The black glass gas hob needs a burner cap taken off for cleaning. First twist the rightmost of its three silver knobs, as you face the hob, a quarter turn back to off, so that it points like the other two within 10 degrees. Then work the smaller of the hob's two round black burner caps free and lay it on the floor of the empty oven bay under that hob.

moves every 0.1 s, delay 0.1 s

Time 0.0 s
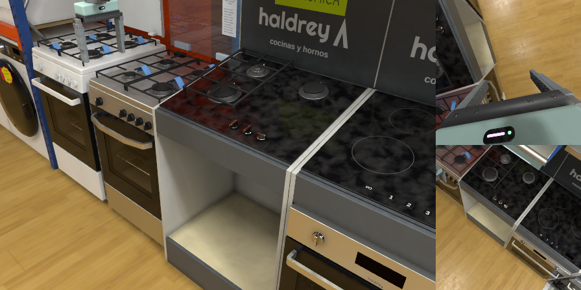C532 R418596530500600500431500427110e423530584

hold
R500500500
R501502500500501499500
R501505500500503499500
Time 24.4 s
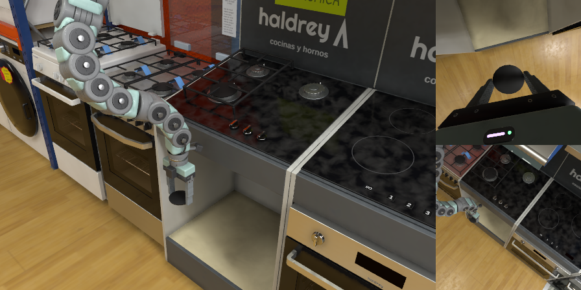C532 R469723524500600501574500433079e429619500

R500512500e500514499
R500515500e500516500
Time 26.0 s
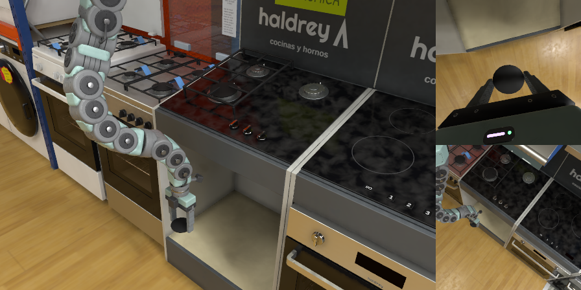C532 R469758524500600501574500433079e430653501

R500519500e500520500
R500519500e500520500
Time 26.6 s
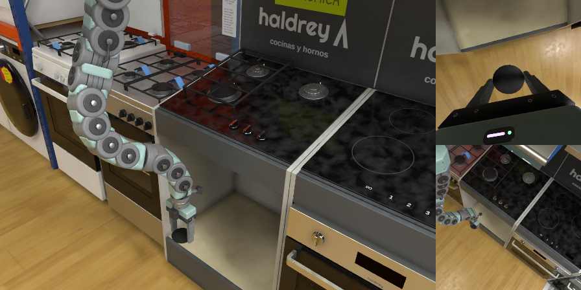C532 R469770524500600500574500433079e430666501

R500520500e500520500
R500520500e500520500
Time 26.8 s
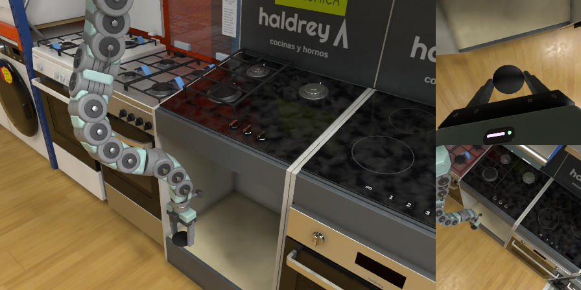C532 R469775524500600500574500433079e430670501

R500518500e500520499
R500520500e500521500
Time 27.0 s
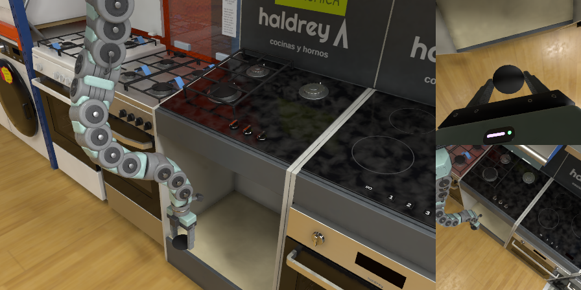C532 R469779524500600500574500433079e430674500

R500521500e500521500
R500520500e500521500
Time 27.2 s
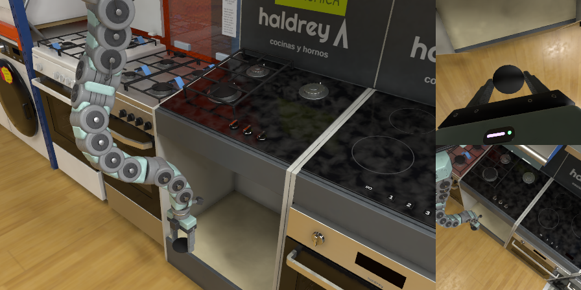C532 R469783524500600500574500433079e430679501

R500520500e500521500
R500521500e500521500
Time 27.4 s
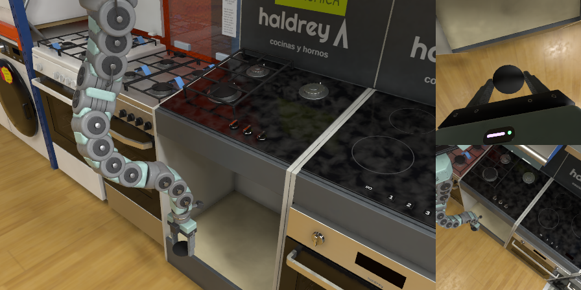C532 R469787524500600500574500433079e430683501

R500521500e500521500
R500520500e500520500
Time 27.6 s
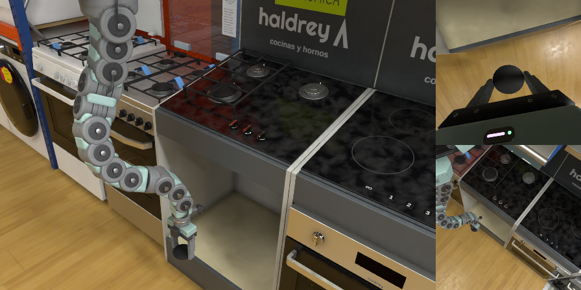C532 R469793524500600500574500433079e430688501

R500520500e500520500
R501520500e500520500
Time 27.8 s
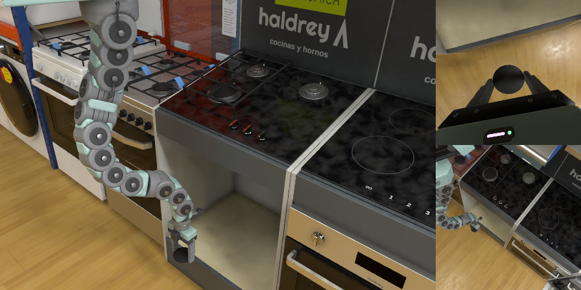C532 R469796524500600500574500433079e430692501

R501520500e500521500
R500519500e500521499
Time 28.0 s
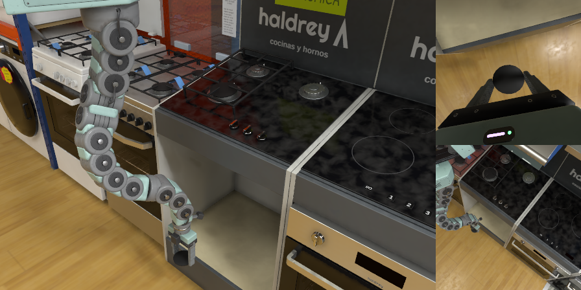C532 R469802524500600500574500433079e430696501

R500521500e500522500
R500522500e500522500
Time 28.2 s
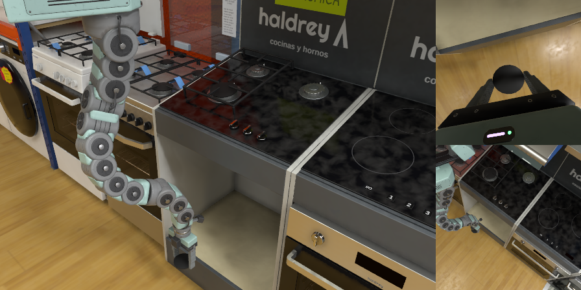C532 R469805524500600500574500433079e430701501

R500522500e500522500
R500521500e500521500
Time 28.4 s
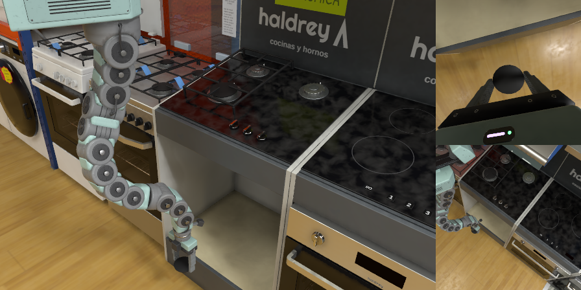C532 R469810524500600500574500433079e430705501

R500520500e500521500
R500519500e500520499
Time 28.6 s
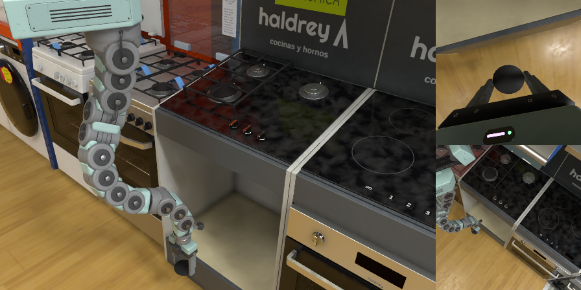C532 R469815524500600500574500433079e430710501

R500518500e499519499
R500515500e499518498
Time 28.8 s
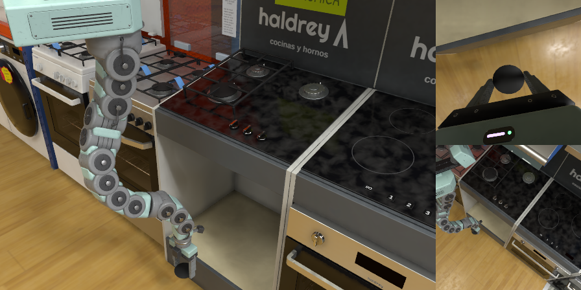C532 R469818524500600500574500433079e430714500

R500511500e499514499
R500508500e499509499
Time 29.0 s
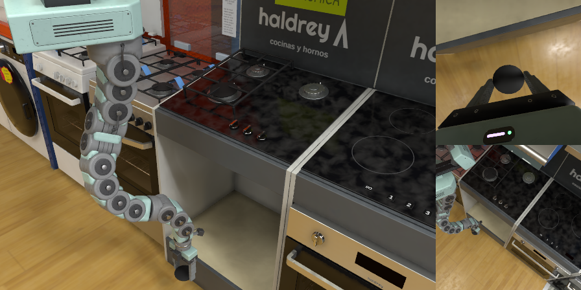C532 R469821524500600500574500433079e429717500

R500505500
hold
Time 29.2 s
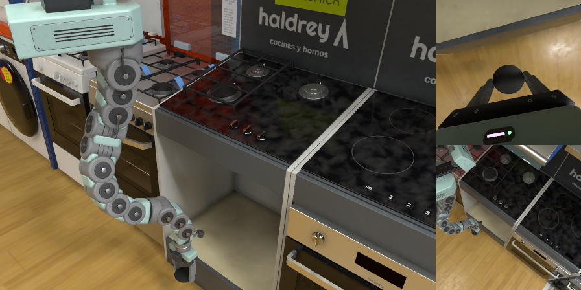C532 R469823524500600500574500433079e429718500

hold
hold
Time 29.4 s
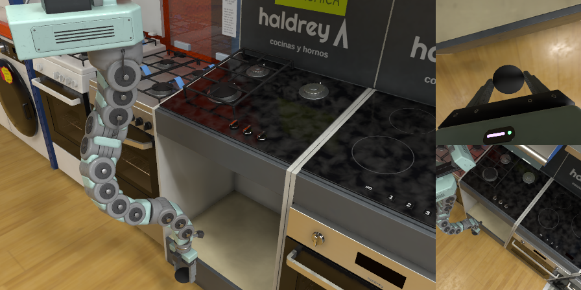C532 R469823524500600500574500433079e429718500

R503500507
R508501516
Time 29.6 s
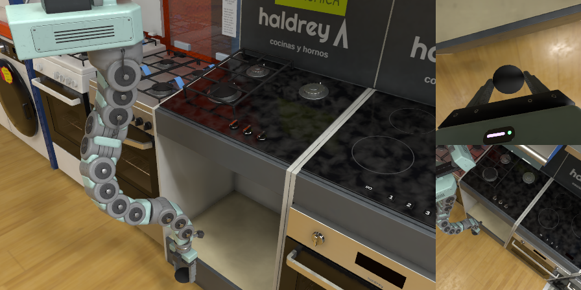C532 R469823525500600501574500433079e430718501

R514502526
R518502534
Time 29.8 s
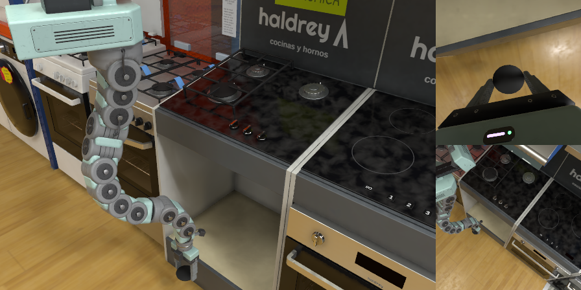C532 R473823531500600501574500433079e432720505

R521502540499500500500
R521502543
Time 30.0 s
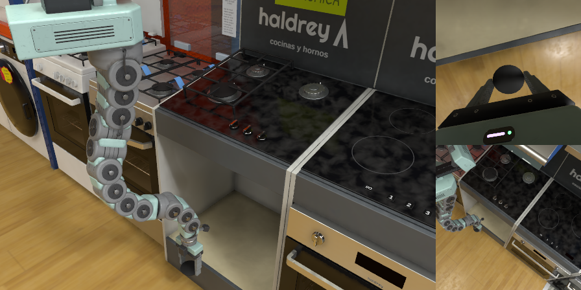C532 R476824538500600500574500433079e436722512

R523501545
R524501545
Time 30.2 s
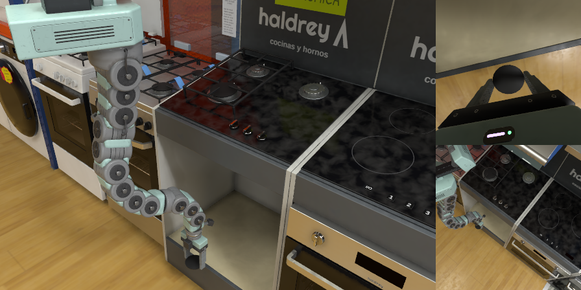C532 R482824549500600499574500433079e441723520

R524502544
R522503544
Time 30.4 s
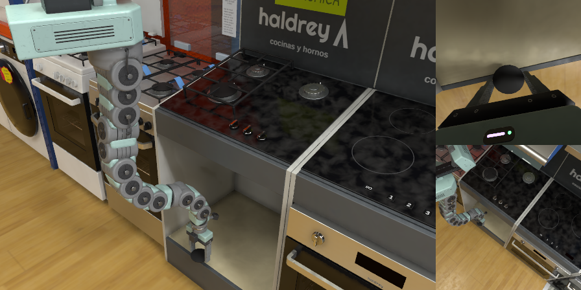C532 R486825556500600499574500433079e447724528

R522505540
R520510533
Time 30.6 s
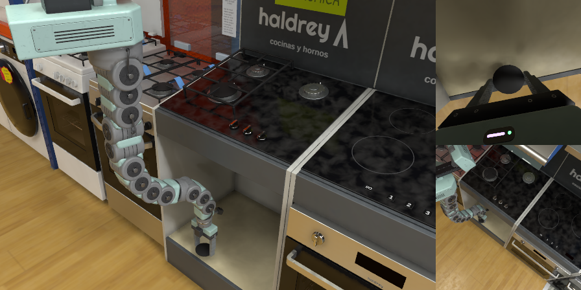C532 R491826565500600500574500433079e453723537

R517512523
R515512517
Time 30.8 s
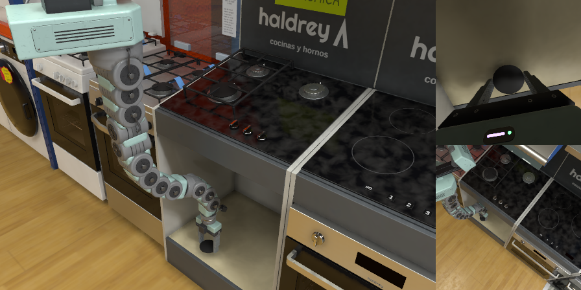C532 R495830572500600500574500433079e459723543

R510510510
R506506506
